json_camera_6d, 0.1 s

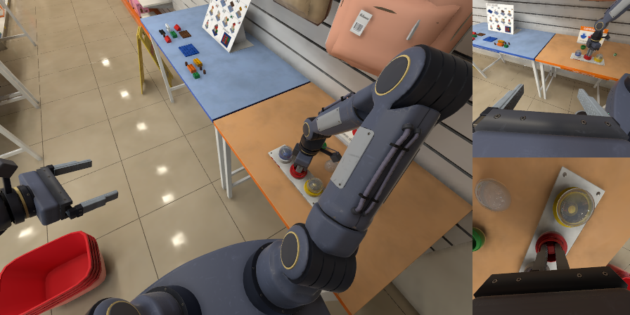R 244 42 802, 0 58 82, -50 71 -50, 15. L -327 52 496, 56 -25 79, 74 59 -34, 110. Base. Camera 717, 0 -58 -82
{"right": {"position": [0.244, 0.042, 0.802], "rotation": [0.864, 0.408, -0.294, -0.503, 0.706, -0.499], "gripper": 0.015}, "left": {"position": [-0.327, 0.052, 0.496], "rotation": [0.382, -0.771, -0.510, 0.736, 0.587, -0.337], "gripper": 0.110}, "base": [0.000, 0.000, 0.000]}

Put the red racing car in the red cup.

{"right": {"position": [0.243, 0.039, 0.799], "rotation": [0.865, 0.408, -0.293, -0.502, 0.706, -0.499], "gripper": 0.015}, "left": {"position": [-0.327, 0.052, 0.496], "rotation": [0.382, -0.771, -0.510, 0.736, 0.587, -0.336], "gripper": 0.110}, "base": [0.000, 0.000, 0.000]}
